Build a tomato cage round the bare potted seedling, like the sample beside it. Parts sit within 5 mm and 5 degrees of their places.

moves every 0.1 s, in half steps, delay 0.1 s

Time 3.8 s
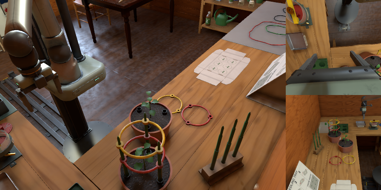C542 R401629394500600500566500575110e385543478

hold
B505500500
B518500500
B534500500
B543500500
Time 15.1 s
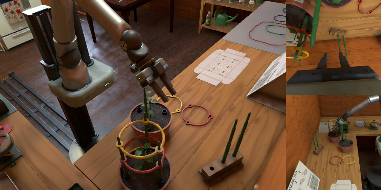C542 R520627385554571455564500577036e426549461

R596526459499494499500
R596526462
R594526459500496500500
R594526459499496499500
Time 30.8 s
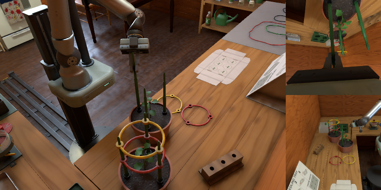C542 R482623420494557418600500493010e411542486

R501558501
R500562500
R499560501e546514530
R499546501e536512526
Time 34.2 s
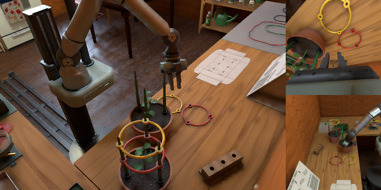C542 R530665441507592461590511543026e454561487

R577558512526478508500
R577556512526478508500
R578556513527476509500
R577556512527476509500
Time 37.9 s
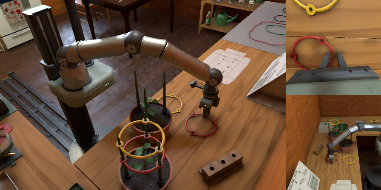C542 R563701433500600500557500582026e483608456

hold
R500500500
R501500501501500499474
hold
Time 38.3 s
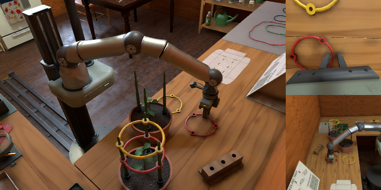C542 R563701433500600500557500582026e483608455

hold
hold
R500496500
R500478500
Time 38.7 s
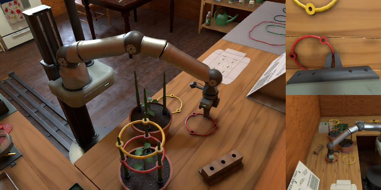C542 R563701433500600501557499582008e482608455

R499456499
R494426500500496500500
R489406500499494501500
R480396501499492501500
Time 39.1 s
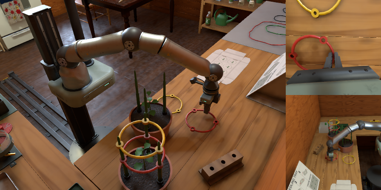C542 R562689433501600500556499583008e479599456

R473398502500488500500
R470400502500486500500
R470400502500486500500
R472400501500488503500
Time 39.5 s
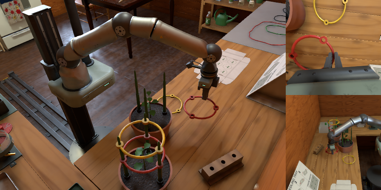C542 R557666433501600500548500588008e471583457

R470398499500488503500
R470400502500486500500
R470400502500486500500
R472400501501486501500
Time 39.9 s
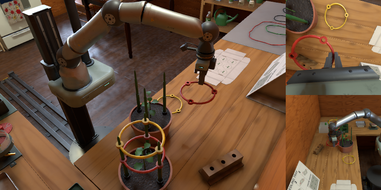C542 R550643434501600500539500592008e463573459

R472400501501486501500
R463402501500488500500
R453410500499488501500
R439428495499486501500
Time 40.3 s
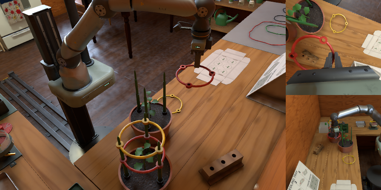C542 R542622434500600500529500596008e454565460

R423446494500486500500
R409472494500488500500
R401498494501488501500
R398512495501486501500
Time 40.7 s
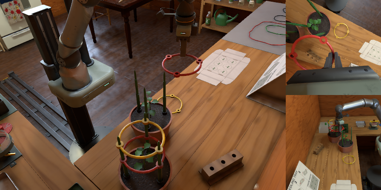C542 R525612432500600500519500598008e437553463

R398514495500486500500
R405514496499488501500
R416512495499490501500
R442508497500492500500
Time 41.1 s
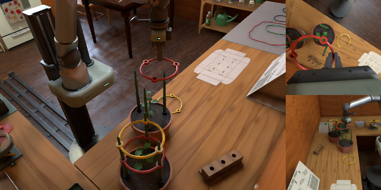C542 R503615431500600500509500600008e420545470

R466504498
R484502499500498503500
R493500499
hold
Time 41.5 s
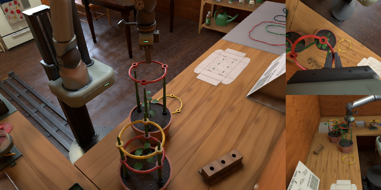C542 R496616431500600500506500600008e416544471

hold
R499512501500498500500
R499524501
R497532500500498500500
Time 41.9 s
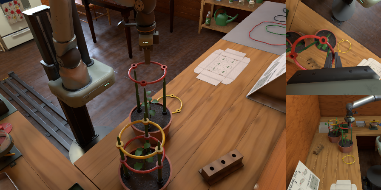C542 R496619431500600500505500600008e416544471

R497536500500498500500
R500538500
R500538500
R500538500
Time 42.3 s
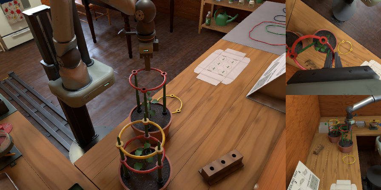C542 R495627431499600500504500600008e418544470

R500536500
R500528500
R500518500
R500510500
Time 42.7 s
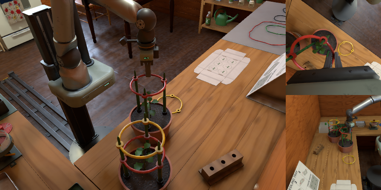C542 R495633431500600500504500600008e419545469

hold
hold
hold
R501496501510500495500
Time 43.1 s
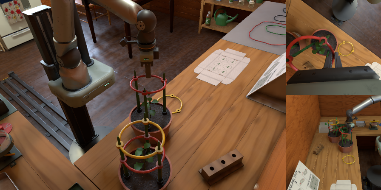C542 R495634431499600500504500600008e419545469

R501492501520500494500
R501496499518500495500
R501502499513500495500
R500506500508500497500
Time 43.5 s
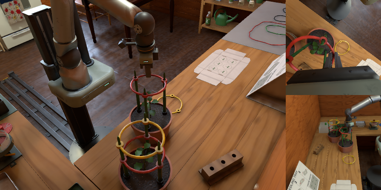C542 R496633431503599512504488599008e420546467

R500506500
R500506500
hold
hold
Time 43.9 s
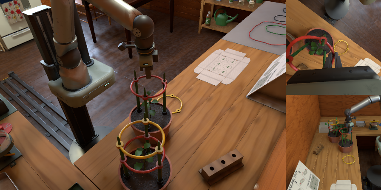C542 R495635431504599514504486599008e420546466

hold
R500512500
R500528500
R500546500
R500558500
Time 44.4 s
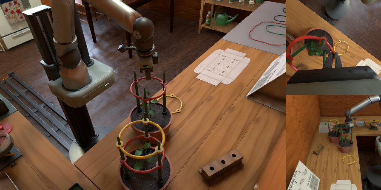C542 R496639431504599514504486599008e422546465

R500560500
R500552500
R500536500
R500520500
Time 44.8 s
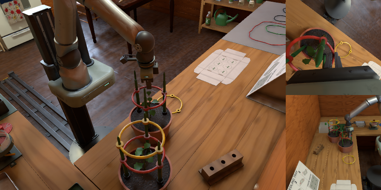C542 R495651431504599514504486599008e425548462

R500510500
hold
hold
R500500500500500500518
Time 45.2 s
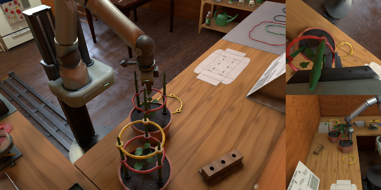C542 R495653431504599514504486599008e426549461

hold
hold
hold
R500498500
R500486500
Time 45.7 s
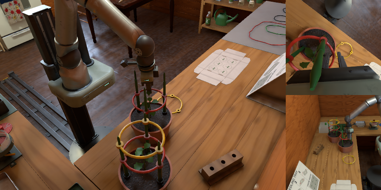C542 R495653431504599514504486599026e426548461

R500468500
R501446501
R502430504500498500500
R505442513499494501500
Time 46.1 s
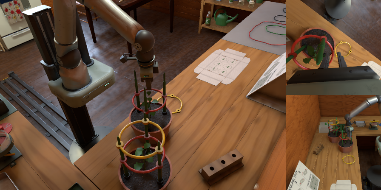C542 R496644431504599514504486599026e422547464

R509472522497492500500
R515512536497488500500
R517546546496486502500
R523568552494484500500
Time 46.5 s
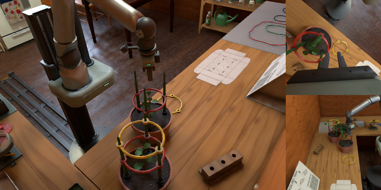C542 R498641437503599512496488599026e423546466

R523576555494482500500
R524580559494480500500
R526582557494480500500
R524580556494482500500
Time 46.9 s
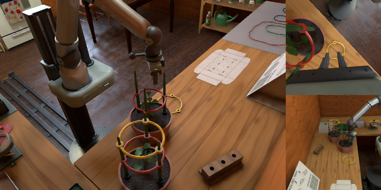C542 R503658450501600508482493598026e432550466

R523578557496482499500
R523580557494482497500
R523580555493482499500
R523572552494482500500
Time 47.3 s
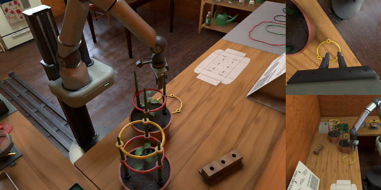C542 R508676462500600503468497595026e444556467

R521562545497484500500
R512542531497490500500
R506524517499494499500
R503512508
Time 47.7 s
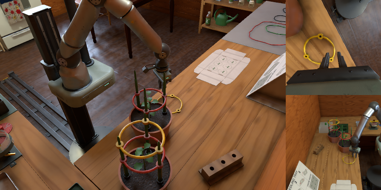C542 R512688471500600500459500591026e453561469

hold
R501500501
hold
R500500500
hold
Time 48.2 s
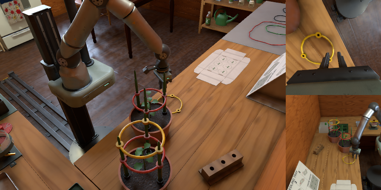C542 R512689472500600501458500591026e453562469

R500502500
R500514500
R500530500
R500546500499500501500
R500552500
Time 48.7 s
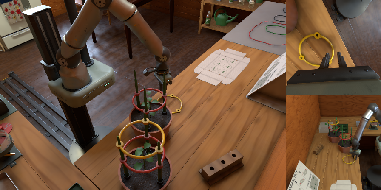C542 R512695471500600500458500591026e457565469

R500540500
R500524500
R500512500
hold
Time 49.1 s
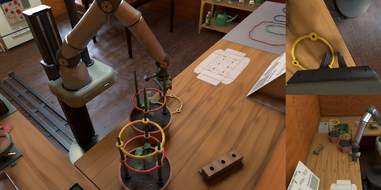C542 R512702472500600500458500591026e461568469

hold
hold
R500500500500500500474
hold
hold
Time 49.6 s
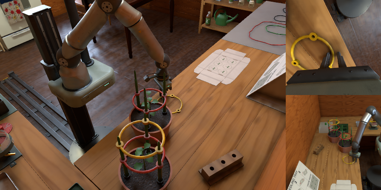C542 R512702472500600500458500591008e461568469

hold
R500488500
R500466500
R500438503500502500500
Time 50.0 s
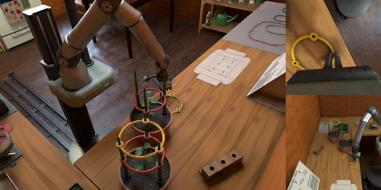C542 R512700472500600500458500591008e459566469

R500412508500506500500
R500396514500512500500
R501394520500518500500
R501396525500522500500
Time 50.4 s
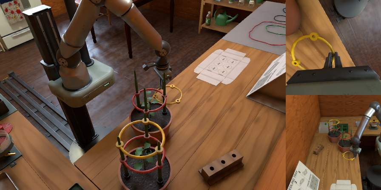C542 R512680474500600500465500594008e446556472

R501396525500524500500
R499396518500524500500
R497400509501524501500
R494404497501522501500
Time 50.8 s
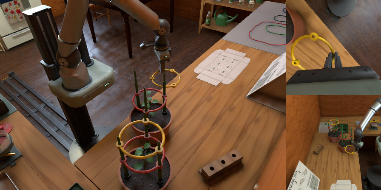C542 R512656478501600500482500598008e434549477

R492408485500522500500
R488410472500524500500
R485414461500524500500
R482418450499522501500
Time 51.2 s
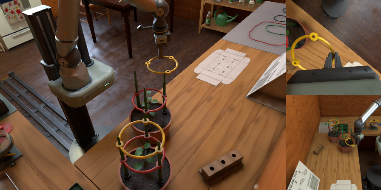C542 R510636474501600500500500600008e424545478

R478420438499522501500
R478426430500524500500
R478436427500524500500
R482452423500522500500
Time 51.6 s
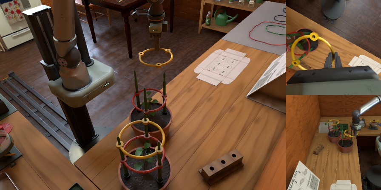C542 R505619460501600500518500598008e417544477

R486470416500522500500
R490490408499524501500
R494510407499524501500
R496520419500518500500
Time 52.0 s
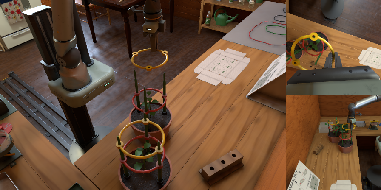C542 R503613441500600500535500593008e420545473

R497516442500512500500
R500510467500508500500
R501506484
hold
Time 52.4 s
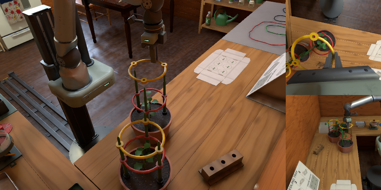C542 R502617430500600500544500590008e422546470

hold
hold
R500512500
R500524500
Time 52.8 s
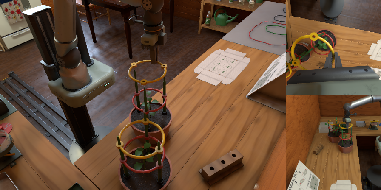C542 R502617429500600500544500590008e422546470

R500528500
R500530500
R500534500
R500536500
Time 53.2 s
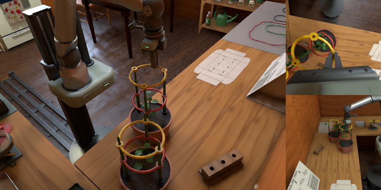C542 R502624429500600500543500590008e423546469

R500536500
R500536500
R500528500
R500516500
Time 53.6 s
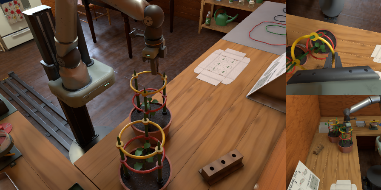C542 R502632429500600500543500590008e425547469

R500506500
hold
R500500500
hold
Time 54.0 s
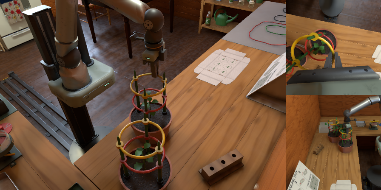C542 R502633429500600500543500590008e425547468

R500500500500502500540
R500500500500502500540
R500500500500500500535
hold
R500496500
